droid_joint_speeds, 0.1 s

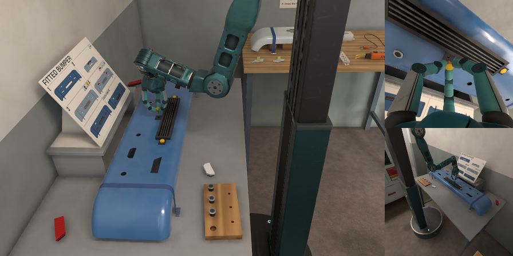R joints 14 10 100 -39 -98 -112, 419 -159 166, 0 0 -100, 4 100 0, 12, tips 0 -14 152, 14 8 152, -12 7 152. Torso joints 837. Base. Camera 168 988 845, 8 -82 -56, -100 -6 -6

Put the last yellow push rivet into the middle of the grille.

[-0.01, 0.04, -0.23, -0.05, 0.10, 0.07, 1.00, 0.000, 0.000, 0.000, 0.000, 0.000, 0.000, 0.000, 0.000, 0.000, 0.000, 0.000, 0.000, 0.00]
